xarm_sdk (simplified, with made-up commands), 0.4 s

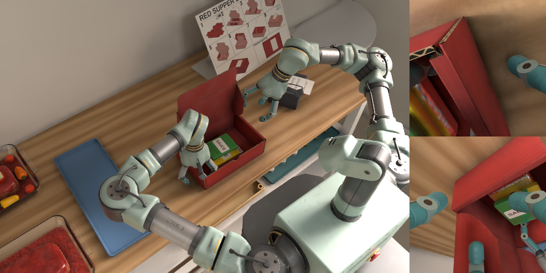R 473 -147 140, 22 31 -93, -38 90 21, 67, tips 0 -42 147, 36 21 146, -35 18 146. L 450 114 17, 0 -1 -100, -17 98 -1, 67, tips 0 41 147, 36 -21 147, -37 -21 147. Base. Camera -129 481 1058, 51 -36 -78, -58 -81 -1
right.set_servo_cartesian([472.7, -146.7, 139.9, 167.4, 18.5, -161.5])
right.set_gripper_position(398)
right.move_thumb(0.0, -41.8, 146.6)
right.move_index(36.4, 21.4, 146.3)
right.move_middle(-35.4, 18.4, 146.0)
left.set_servo_cartesian([449.6, 113.5, 17.5, -179.3, 0.0, -169.9])
left.set_gripper_position(403)
left.move_thumb(0.0, 41.5, 146.9)
left.move_index(36.0, -20.5, 146.7)
left.move_middle(-36.7, -20.8, 146.6)
base.move(0.0, 0.0, 0.0)

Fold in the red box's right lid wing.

right.set_servo_cartesian([470.6, -95.8, 139.7, 168.3, 18.9, -187.3])
right.set_gripper_position(423)
right.move_thumb(0.0, -41.9, 146.6)
right.move_index(36.0, 21.4, 146.7)
right.move_middle(-38.4, 25.4, 147.0)
left.set_servo_cartesian([449.6, 114.8, 7.9, -180.2, 0.1, -170.0])
left.set_gripper_position(416)
left.move_thumb(0.0, 41.7, 146.9)
left.move_index(37.0, -24.6, 148.8)
left.move_middle(-35.8, -23.6, 147.3)
